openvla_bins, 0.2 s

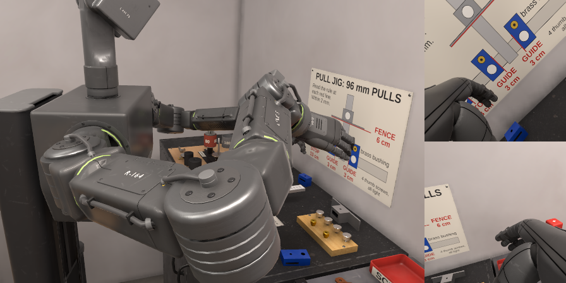R 217 0 734, 19 40 90, 97 7 -24, 81, tips 13 -10 103, 18 89 104, 3 90 105, -11 90 102, -24 88 86. L 258 45 1199, 31 85 42, -92 38 -11, 76, tips 13 5 105, 20 -83 106, 5 -83 105, -8 -34 56, -18 -33 50. Base. Camera 561, 2 -95 -33

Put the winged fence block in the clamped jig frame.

128 128 128 128 128 128 255 128 128 128 128 128 128 128 128 128 128 128 128 128 128 128 132 125 121 127 129 125 239 128 128 128 128 128 128 128 128 128 128 128 128 128 128 128 128 128 128
